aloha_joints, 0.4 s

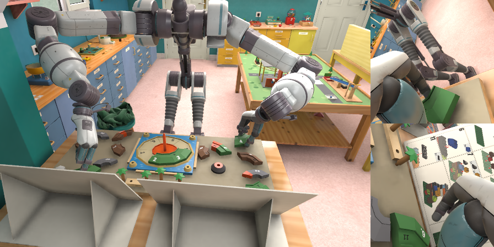R joints 131 52 -123 105 41 -41 38, 817 -273 80, 27 -35 -90, 80 60 1, 35, tips 21 20 153, 21 97 155, 9 54 93. L joints 70 62 -47 103 108 -104 -126, 544 336 46, 5 -24 -97, 93 35 -4, 29, tips 21 -23 153, 22 -91 155, 9 -54 86. Torso joints 397. Base. Camera 1430 183 648, -85 -10 -52, -12 99 0
[1.226, 1.081, -0.825, 1.804, 1.893, -1.812, -2.191, 0.24, 0.021, -0.023, 0.153, 0.022, -0.091, 0.155, 0.009, -0.054, 0.086, 2.281, 0.903, -2.147, 1.832, 0.713, -0.711, 0.658, 0.30, 0.021, 0.020, 0.153, 0.021, 0.097, 0.155, 0.009, 0.054, 0.093, 0.397, 0.000, 0.000, 0.000]

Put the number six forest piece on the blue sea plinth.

[1.205, 1.071, -0.763, 1.919, 1.907, -1.535, -1.733, 0.12, 0.022, -0.037, 0.151, 0.024, -0.078, 0.153, 0.009, -0.054, 0.080, 2.281, 0.903, -2.147, 1.831, 0.713, -0.711, 0.658, 0.30, 0.021, 0.020, 0.153, 0.021, 0.096, 0.155, 0.009, 0.055, 0.092, 0.397, 0.000, 0.000, 0.000]
